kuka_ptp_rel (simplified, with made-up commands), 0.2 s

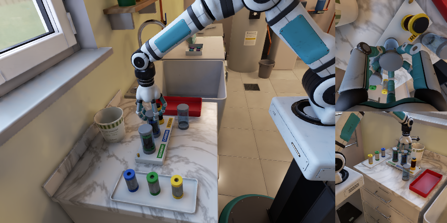R joints 10 36 88 0 56 -167, 651 -99 156, 0 0 -100, -92 39 0, 55, tips 0 -36 146, 34 -11 146, 21 28 146, -21 29 146, -33 -12 147. Torso joints 846. Base. Camera 479 557 650, 12 -80 -59, -99 -9 -8

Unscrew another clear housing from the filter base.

PTP_REL {A1 0.02, A2 0.00, A3 0.03, A4 -0.05, A5 -0.05, A6 12.32}
GRIP(64.3)
SET_thumb({thumb_x 0.0, thumb_y -6.0, thumb_z 0.8})
SET_index({index_x 5.0, index_y -1.7, index_z 0.8})
SET_middle({middle_x 3.1, middle_y 5.2, middle_z 0.6})
SET_ring({ring_x -3.0, ring_y 4.3, ring_z 0.6})
SET_little({little_x -6.2, little_y -1.2, little_z 0.5})
